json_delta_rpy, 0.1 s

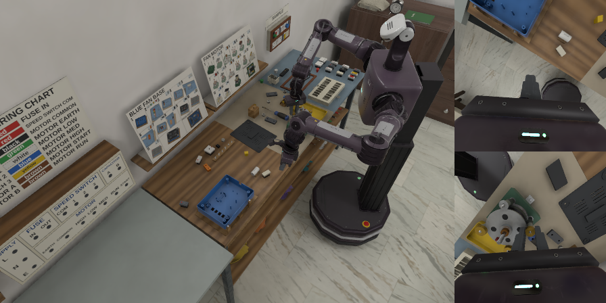R 454 -108 142, 0 1 -100, 93 36 1, 19. L 512 375 237, 20 6 -98, -7 -99 -8, 0. Base. Camera 562 1321 1440, 14 -64 -76, -99 -14 -6

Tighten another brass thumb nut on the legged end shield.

{"right": {"position": {"x": -0.1, "y": 0.0, "z": 0.0}, "rotation": {"roll": 0.0, "pitch": -0.2, "yaw": -11.1}, "grip": 0.00}}
